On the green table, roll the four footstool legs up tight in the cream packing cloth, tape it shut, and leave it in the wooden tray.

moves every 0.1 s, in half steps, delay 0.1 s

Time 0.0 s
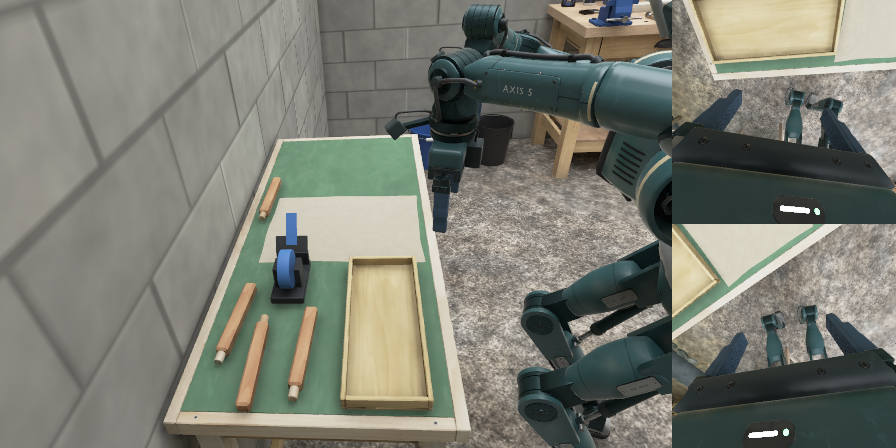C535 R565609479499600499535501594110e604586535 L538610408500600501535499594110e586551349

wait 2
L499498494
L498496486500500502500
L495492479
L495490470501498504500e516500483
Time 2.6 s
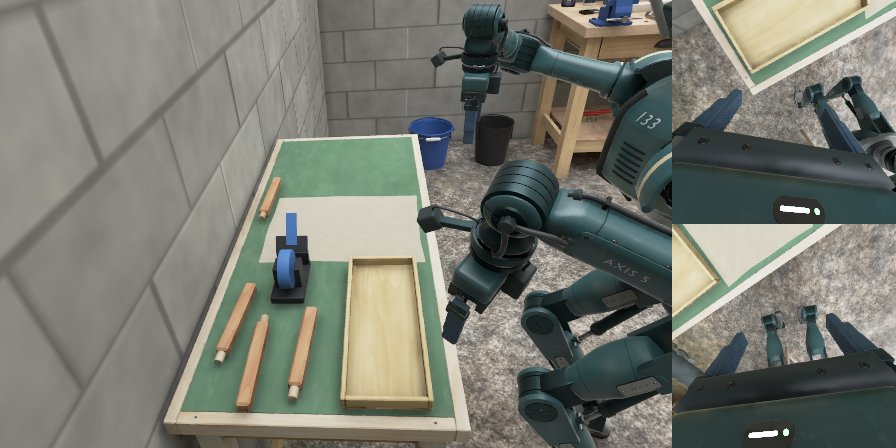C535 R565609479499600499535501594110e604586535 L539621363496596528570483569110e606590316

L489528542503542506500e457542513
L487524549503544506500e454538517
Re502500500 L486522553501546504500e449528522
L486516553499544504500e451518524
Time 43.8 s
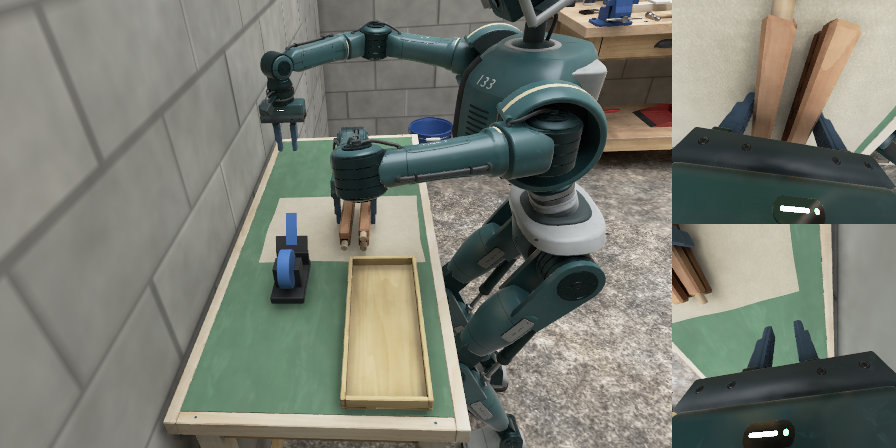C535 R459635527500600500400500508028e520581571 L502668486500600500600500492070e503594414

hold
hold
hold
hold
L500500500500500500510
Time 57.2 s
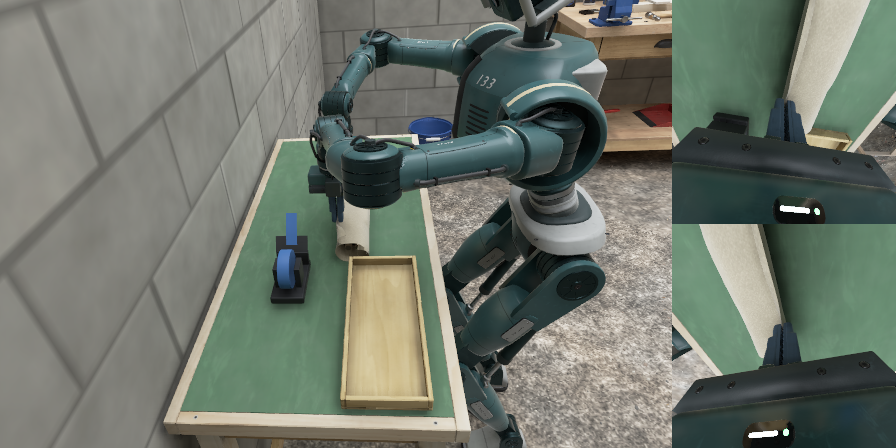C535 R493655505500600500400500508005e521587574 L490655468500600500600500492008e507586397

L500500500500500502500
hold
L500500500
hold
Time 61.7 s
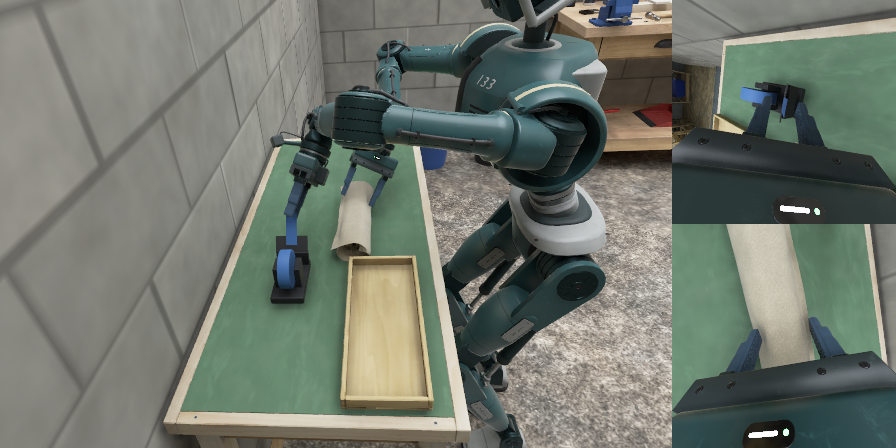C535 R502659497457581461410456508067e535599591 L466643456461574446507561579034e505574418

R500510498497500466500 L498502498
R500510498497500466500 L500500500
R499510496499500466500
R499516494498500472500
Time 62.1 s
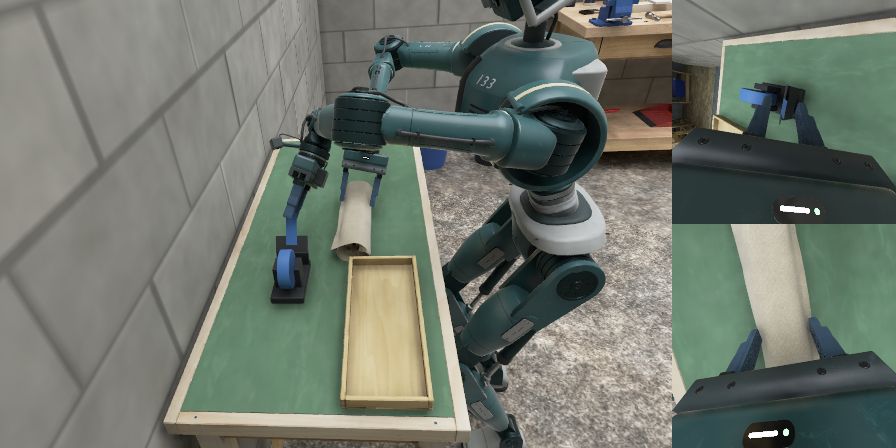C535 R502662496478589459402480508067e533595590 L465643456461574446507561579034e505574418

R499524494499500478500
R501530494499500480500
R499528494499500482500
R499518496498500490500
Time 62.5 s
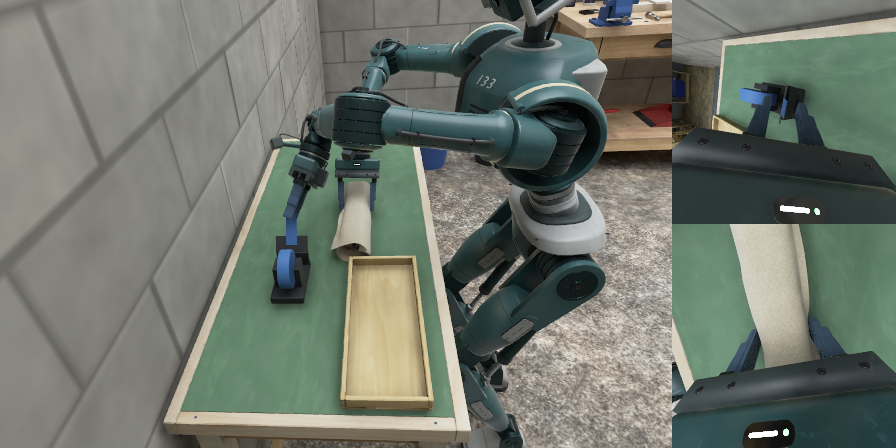C535 R502667495494591458400497508067e530597586 L465643456461574446507561579034e505574418

hold
hold
R500500502500500500497 L500500500500500500497
R500500500500500500508 L500500500500500500496
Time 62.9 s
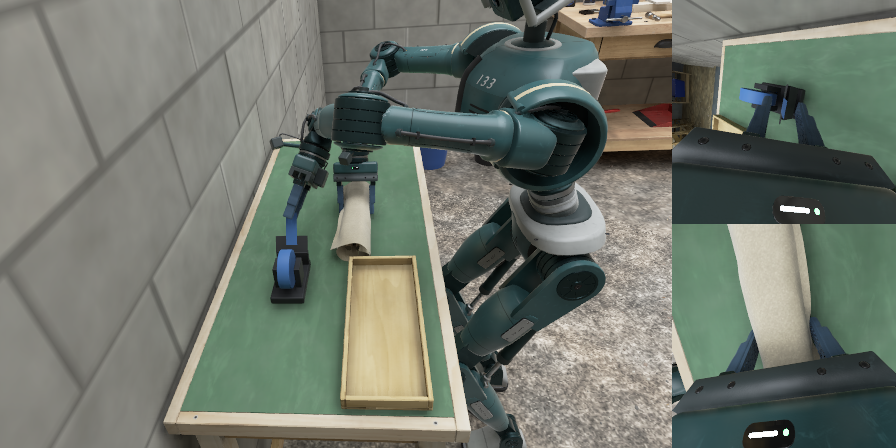C535 R501668495496591458400500508065e530598585 L465643456461574446507561579034e505574418

R500500500500500500497 L500500500500500500497
hold
R500500500500500500497 L500500500500500500497
hold
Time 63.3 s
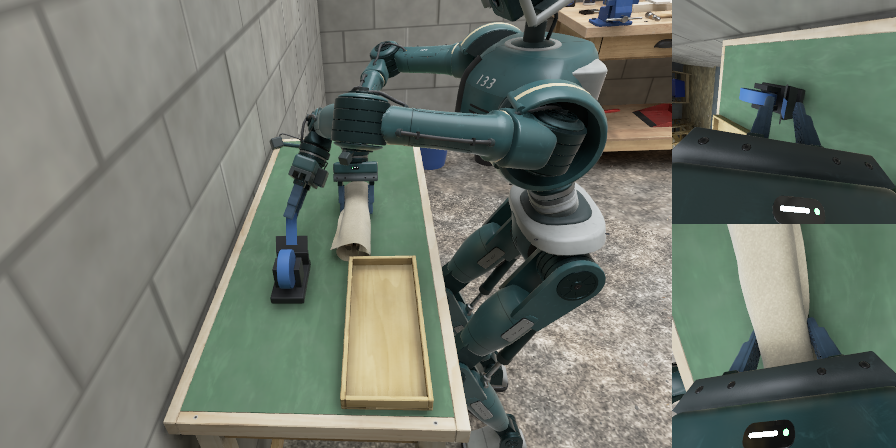C535 R501668495496590458400500508058e530598585 L465643456461574446507561579025e505574418

R500500500500500500497 L500500500500500500497
hold
R500500500500500500497 L500500500500500500497
hold
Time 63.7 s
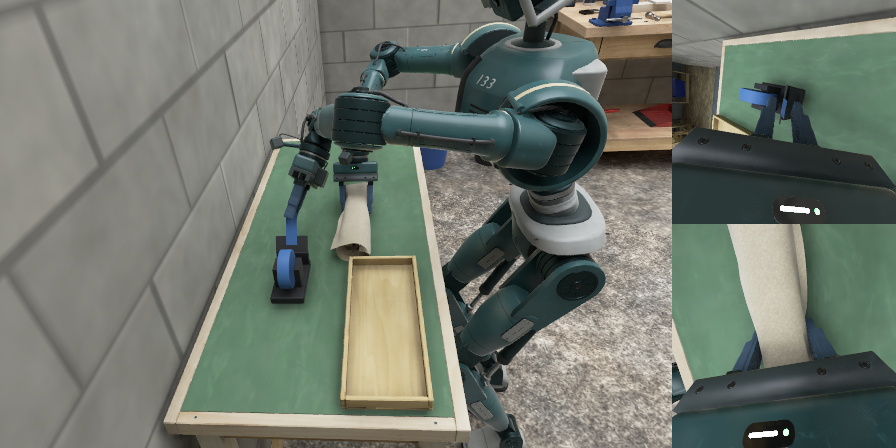C535 R502668495496590458400500508053e530598585 L465643456461574446507561579019e505574418

R500502500500500500497 L500500500500500500497
hold
L500500500500500500497
hold
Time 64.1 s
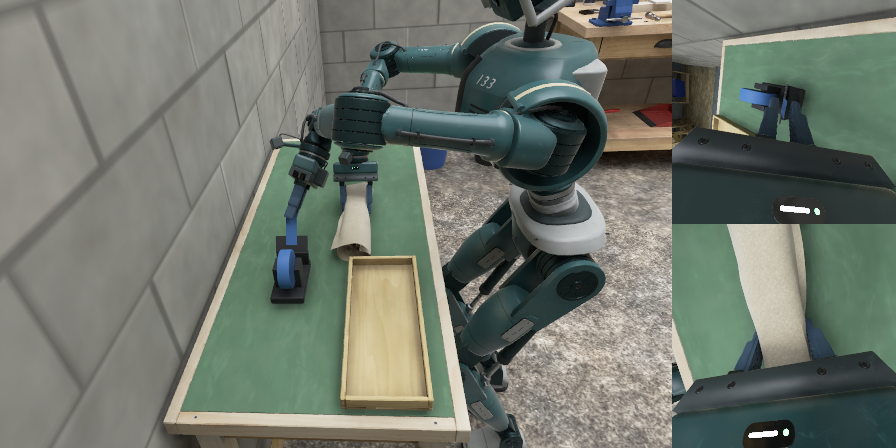C535 R502668495496590457400500508053e530598585 L465643456461574446507561579013e505574418

L500500500500500500497
hold
L500500500500500500497
hold
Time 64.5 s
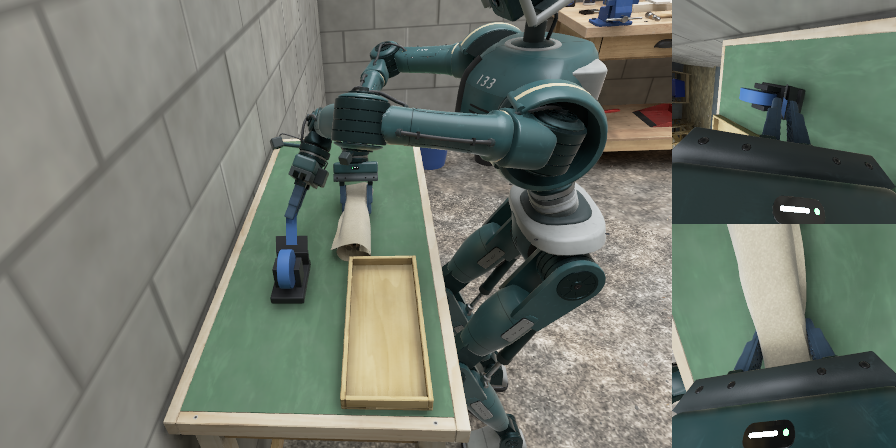C535 R502668495496590457400500508053e530598585 L465643456461574446507561579005e505574418

L500500500500500500497
hold
hold
hold
L498490486
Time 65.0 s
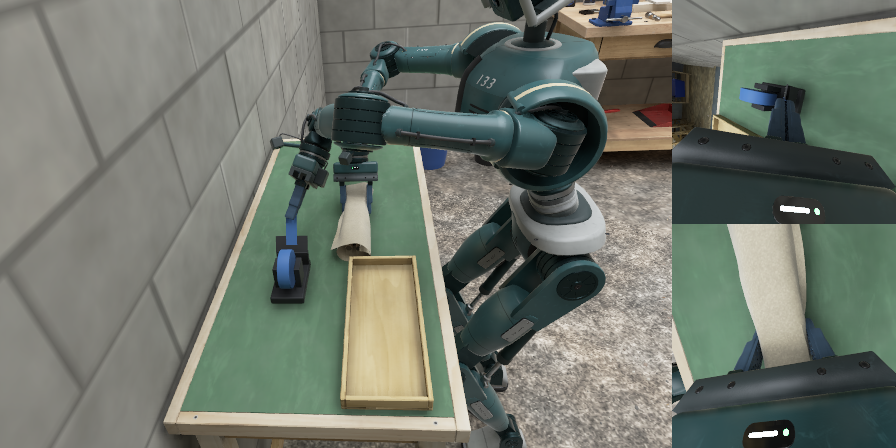C535 R502668495496590457400500508053e530598586 L465643456460574446507561579002e505574418

L498480472500500500508
L497468470
L499458478500500500500
L500444490
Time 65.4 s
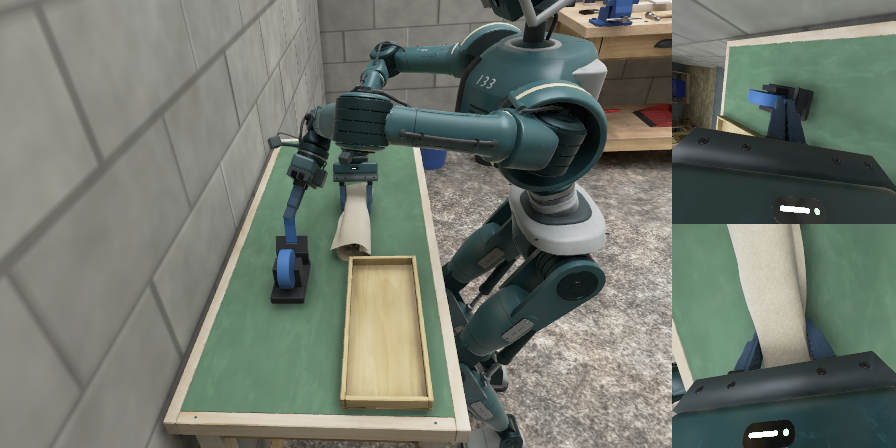C535 R501668495496590458400500508053e530598586 L465640451460574446507561579002e506572413

L502436500500500498500e513462492
L502448510503508493500e511470492
L503466518508516489500e510480484
L506482527515526481500e508490476
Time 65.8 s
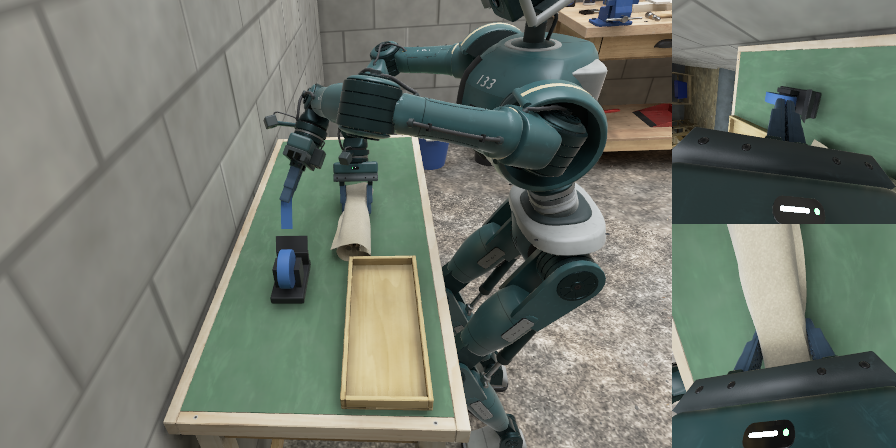C535 R502668495496590457400500508053e530598586 L465628451460575448510560579002e508565410

L509492533519532479500e508494472
L510498537521536476500
L510502537520538475500
L512506537520536475500
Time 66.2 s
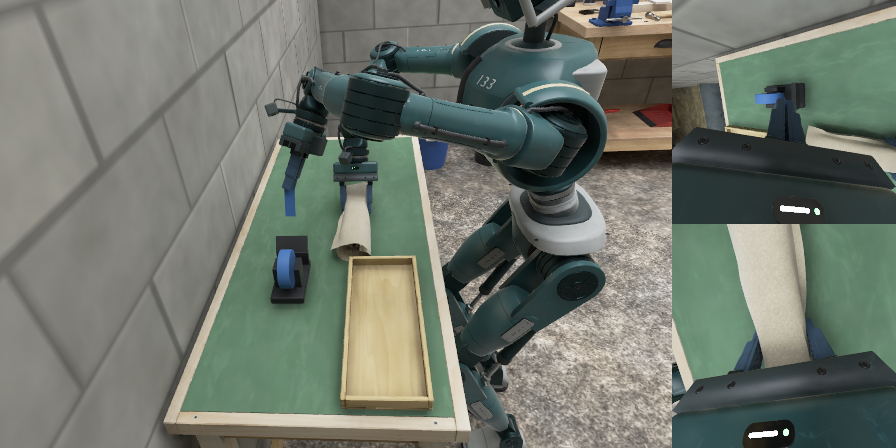C535 R502668495496590458400500508053e530598586 L467625457462586467536547581002e509564405

L512504537520536475500
L512504539520538475500
L512504537521536476500
L514504536521536476500
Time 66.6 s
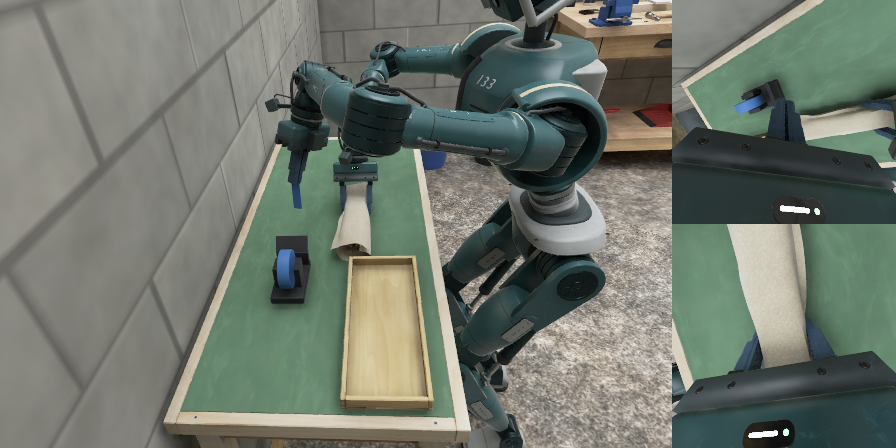C535 R502668495496590457400500508053e530598586 L469625465473596489564526572002e509568401

L516502536520538475500
L516502536520538475500
L516502534520536475500
L516502534520536475500
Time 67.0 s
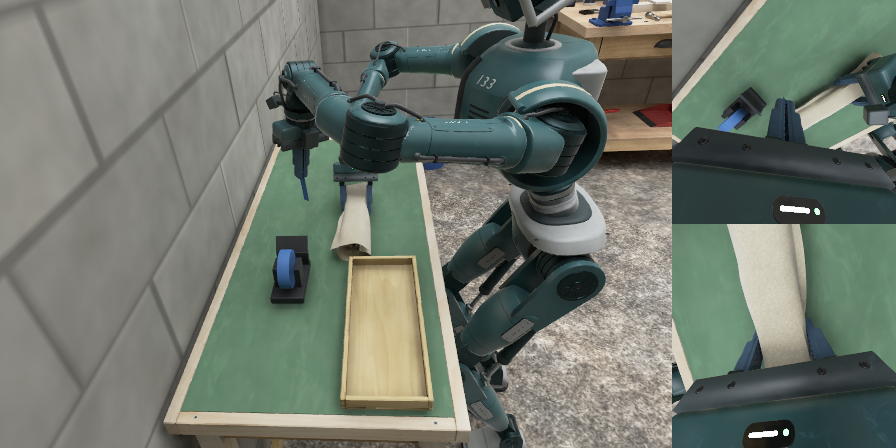C535 R502668495496590458400500508053e530598586 L472625473490599509584503554002e508573399

L516502534521536476500e492524513
L515504532521536476500e492524515
L517508528519536477500
L515522528517534479500
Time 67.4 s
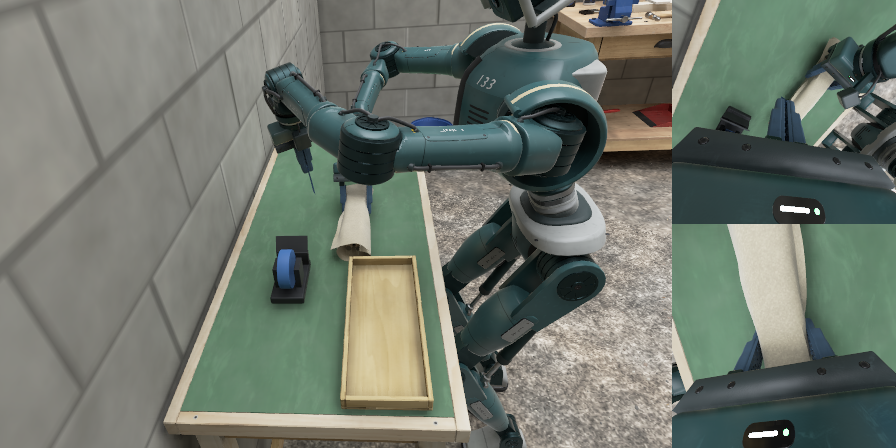C535 R502668495496590458400500508053e530598586 L476626480512596524594481528002e506579402

L515538528515528481500
L515560528517530479500
L514578524516530475500
L509586517509520466500
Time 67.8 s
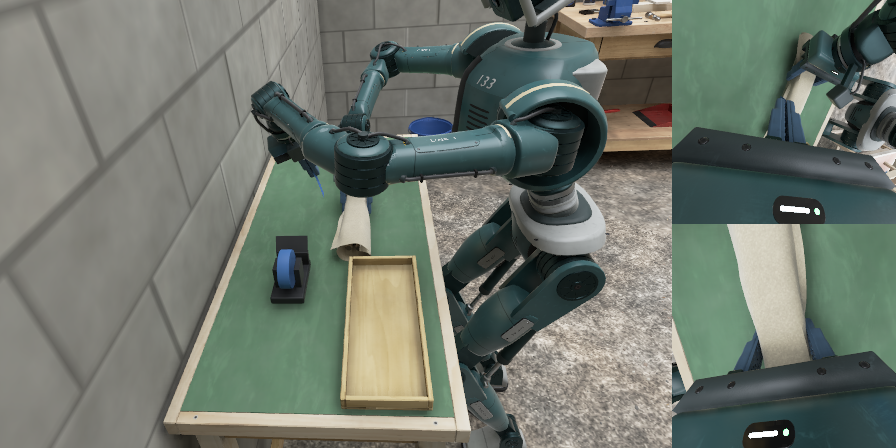C535 R502668495496590458400500508053e530598586 L479634486533589530593465502002e504589408

L506586509502506461500
L503574504498500464500
L502556500498500472500
L500530500497500484500
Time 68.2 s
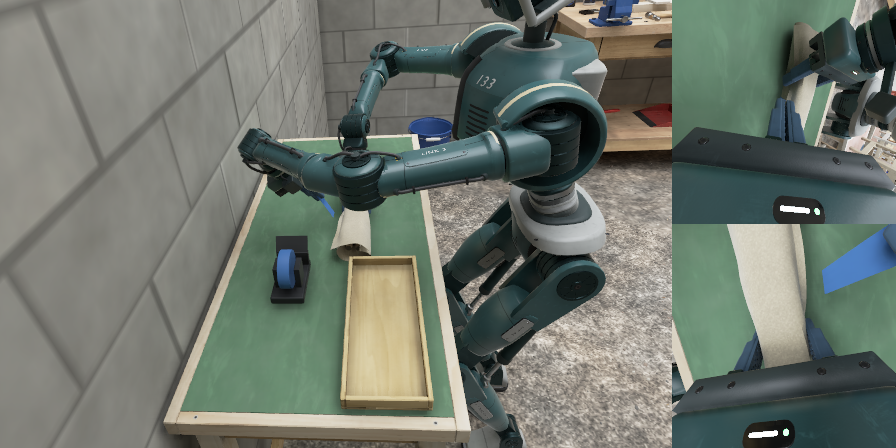C535 R501668495496590458400500508053e530598586 L480651488558576530581442493002e504602421

L500510500
hold
hold
hold
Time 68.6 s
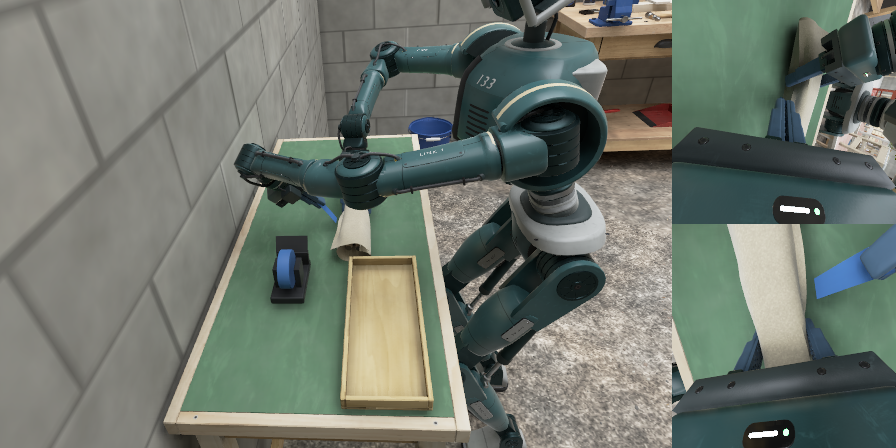C535 R502668495496590458400500508053e530598586 L481655488563572529576436494002e505605426

hold
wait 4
L510506498e500498486
L522510499e500500472
L524508498
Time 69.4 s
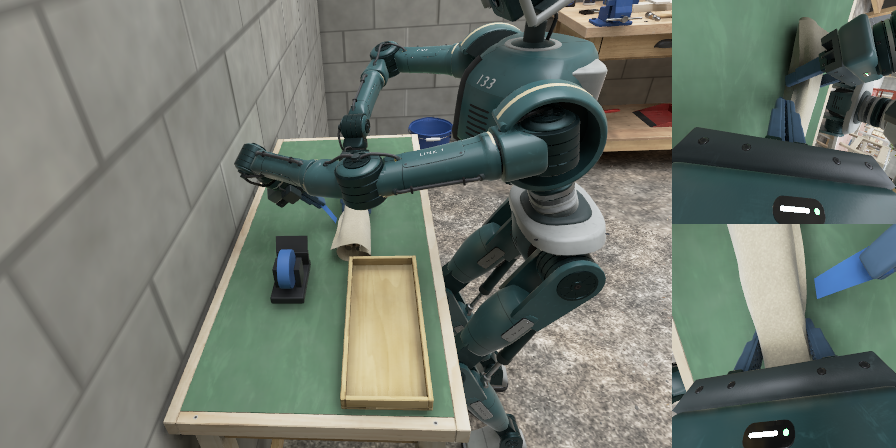C535 R502668495496590457400500508053e530598586 L481656488563572529577436494002e504605425

L522506499
L522502499
L520500497500500502500
L518500497502500514500
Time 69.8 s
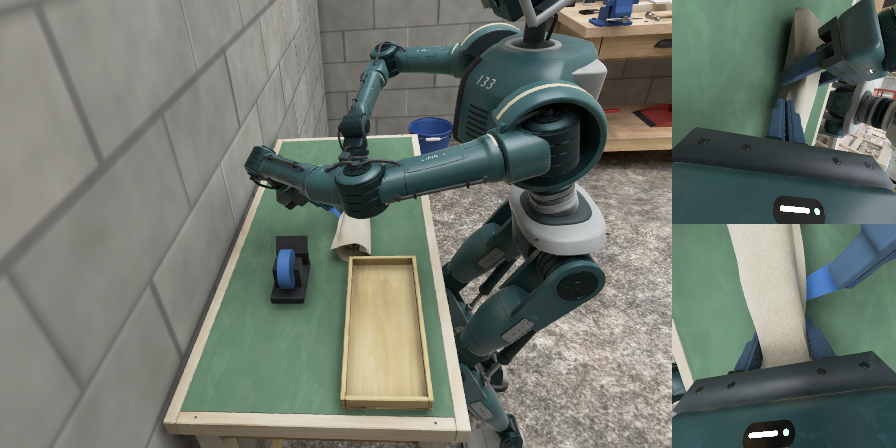C535 R502668495496590457400500508053e530598586 L486657488562573529577436494002e505606419

L516500497502500528500
L516496497504500536500
L514496500504500536500
L514496500504500536500
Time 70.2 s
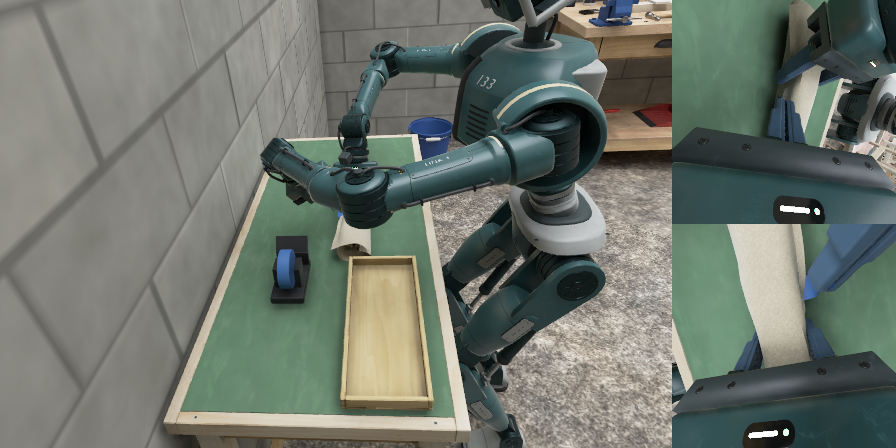C535 R502668495496590457400500508053e530598586 L490656487549582530587451493002e505604409

L514498498502500538500e507476456
L512498498502500540500e508470458
L512500498504502540500
L512500498504502538500
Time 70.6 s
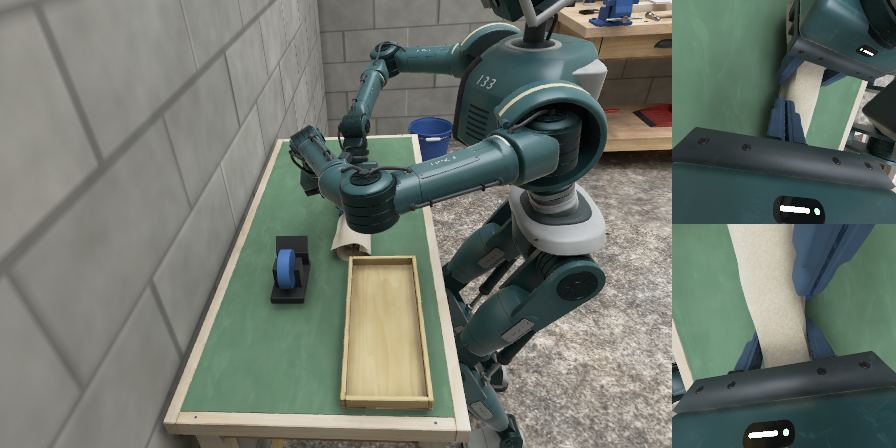C535 R502668495496590457400500508053e530598586 L493656487524592532597478493002e507598400

L512500498503500532500
L516500499501500518500
L516502499501500506518
L512504498
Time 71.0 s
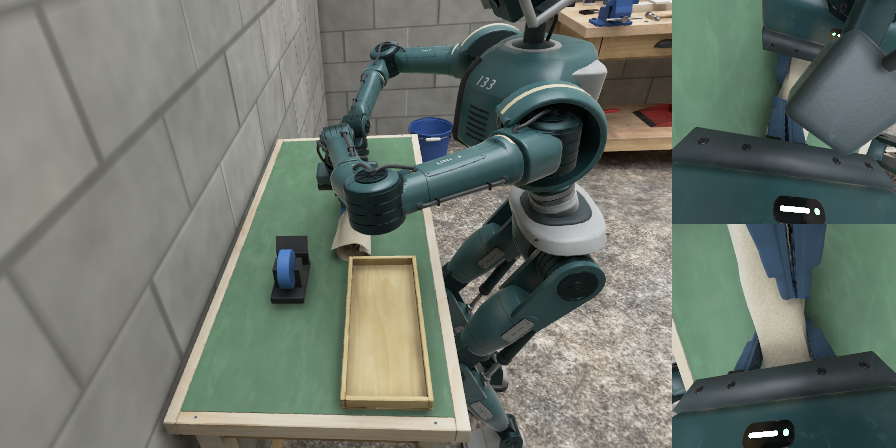C535 R502668495496590457400500508053e530598586 L496655487503594534600500492002e508596395

hold
hold
L500500502498500500510
L508502501492500501500
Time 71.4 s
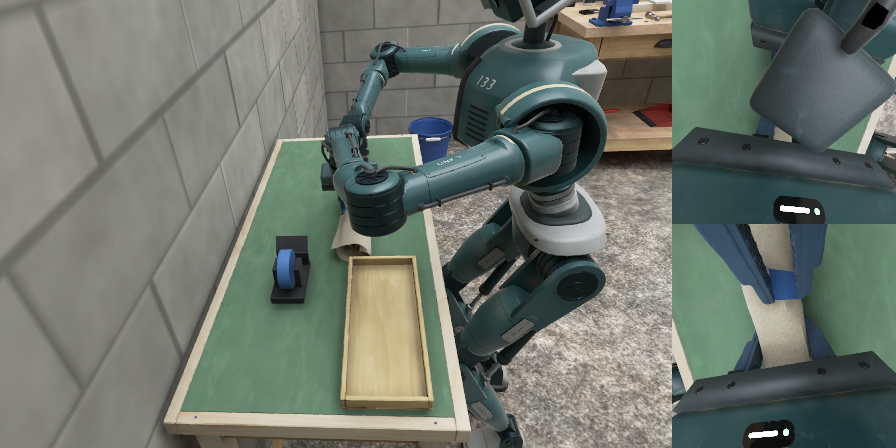C535 R502668495496590457400500508053e530598586 L498656486503594534600500492020e508596394

L518504497486500502500
L524504496484500503500
L522504499488500500500
L522504499494500499500
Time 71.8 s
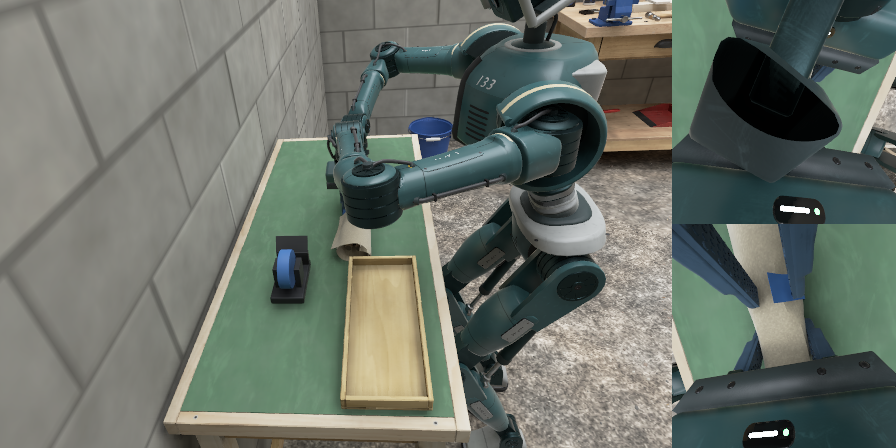C535 R502668495496590458400500508053e530598586 L501656486502596527600501492030e507594397

L520504497
L512504498
L506506501
hold
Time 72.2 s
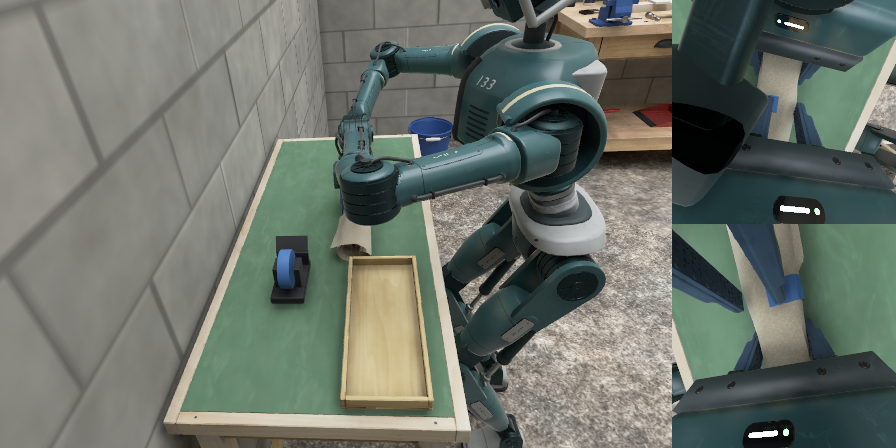C535 R502668495496590458400500508053e530598586 L505657486502597524600500492030e507594398

hold
hold
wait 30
R498500500500500500512 L500502500
L498492500
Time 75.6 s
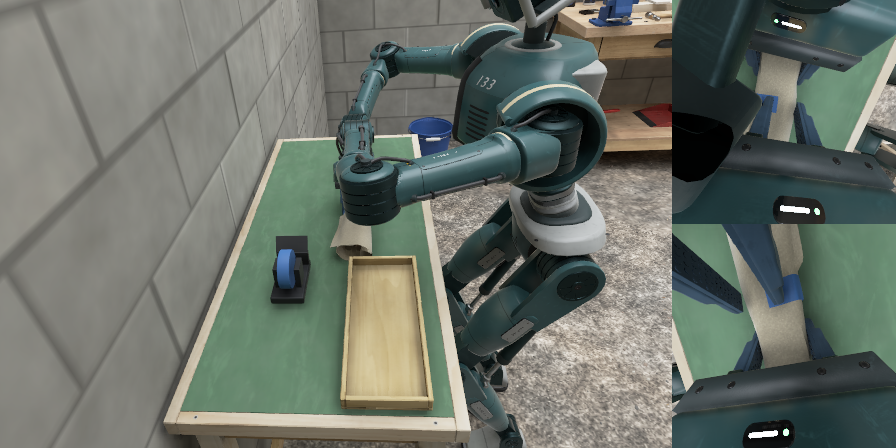C535 R502668495496590458400500508053e530598586 L505657486502597524600500492030e507594398

R500496502 L498482500498500500540e498484502
R502478510 L492482501486500502540e490472528
R501456520e513470518 L488490500474500502540
R500442528 L486494500468500503534
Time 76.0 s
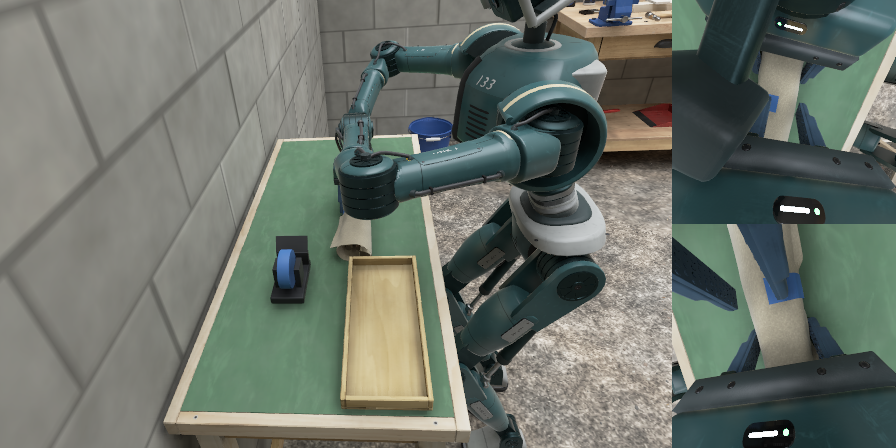C535 R502667496496591458400500508065e531597587 L504655486501598520600501492041e506591401

R501436532 L486498500470500503500
R504436538 L492516499480500501500
R503434546 L494534501
R504432550 L498548500
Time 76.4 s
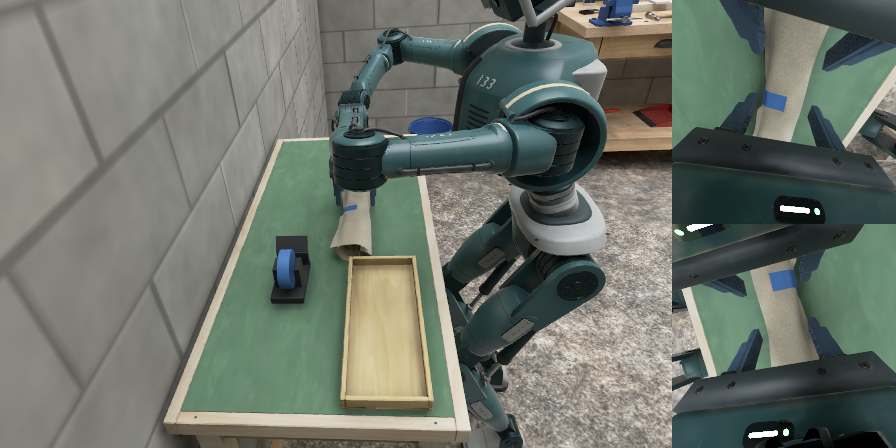C535 R502653503496590457400500508065e536590593 L502656486500600500600500491075e504588412

R504434550 L500554500
R503446542 L500552500
R503462530e522482513 L498544500
R500480514 L500528500
